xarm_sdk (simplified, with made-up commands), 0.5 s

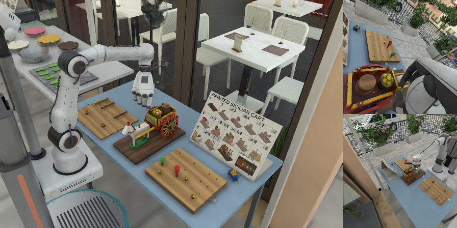R 509 -30 163, 0 2 -100, -59 -81 -2, 2, tips 24 49 154, 26 81 156, 10 64 89, -14 61 80, -31 59 72. Base. Camera -170 -1114 1048, 50 64 -59, 80 -59 3
arm.set_servo_cartesian([509.4, -30.2, 163.1, -178.8, 0.6, -36.2])
arm.set_gripper_position(11)
arm.move_thumb(24.4, 49.2, 154.0)
arm.move_index(25.8, 80.6, 156.4)
arm.move_middle(9.5, 64.0, 89.1)
arm.move_ring(-14.2, 61.2, 79.6)
arm.move_little(-30.9, 59.0, 72.1)
base.move(0.0, 0.0, 0.0)

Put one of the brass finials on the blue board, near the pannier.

arm.set_servo_cartesian([510.2, -31.0, 155.7, -178.8, 0.6, -36.2])
arm.set_gripper_position(0)
arm.move_thumb(25.4, 56.5, 150.7)
arm.move_index(27.2, 73.5, 152.8)
arm.move_middle(9.5, 64.1, 89.1)
arm.move_ring(-14.4, 61.6, 79.3)
arm.move_little(-30.2, 58.6, 72.5)
